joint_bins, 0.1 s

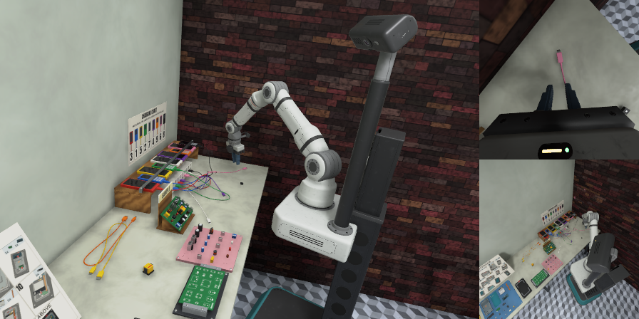R joints 26 52 85 -19 44 101, 601 -317 858, -8 -21 -98, -92 40 -1, 24. Torso joints 532. Base. Camera -156 1207 1549, 40 -84 -37, -87 -47 12

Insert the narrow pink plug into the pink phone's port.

132 128 128 123 126 126 55 128 128 128 128
